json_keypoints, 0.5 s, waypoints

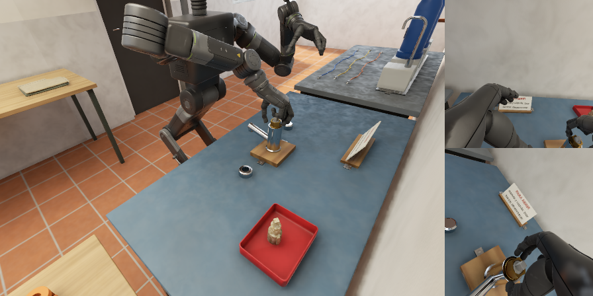R 451 -128 144, -1 -2 -100, 91 41 -2, 47, tips 15 16 124, 23 77 125, 6 78 125, -10 41 66, -21 39 59. L 421 126 322, 21 -71 -67, -98 -18 -11, 96, tips 15 12 123, 21 -106 124, 4 -106 125, -13 -107 122, -28 -104 102. Base. Camera 762 -755 546, -54 59 -60, 77 64 -7
{"right": {"points": [452.3, -125.8, 264.2, 420.2, -141.3, 144.9, 481.0, -114.0, 143.6], "thumb": [14.6, 15.9, 124.4], "index": [23.4, 77.5, 125.3], "middle": [6.3, 77.5, 125.0], "ring": [-9.7, 40.6, 65.7], "little": [-21.1, 39.0, 59.4]}, "left": {"points": [396.4, 211.2, 402.2, 364.7, 115.1, 315.4, 478.1, 136.3, 328.1], "thumb": [15.0, 12.0, 123.1], "index": [21.1, -105.7, 124.2], "middle": [4.0, -106.2, 125.3], "ring": [-12.6, -106.9, 121.5], "little": [-28.1, -104.4, 102.2]}, "base": [0.0, 0.0, 0.000]}

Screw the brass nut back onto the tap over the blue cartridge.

{"right": {"points": [453.3, -126.7, 264.1, 434.5, -155.9, 144.5, 470.5, -100.0, 143.7], "thumb": [14.7, 15.9, 124.4], "index": [23.3, 77.4, 125.3], "middle": [6.3, 77.3, 124.9], "ring": [-9.7, 40.7, 65.7], "little": [-21.3, 39.4, 59.1]}, "left": {"points": [396.4, 211.7, 402.1, 364.8, 115.7, 315.3, 478.1, 136.9, 328.0]}, "base": [-0.1, -0.1, 0.000]}
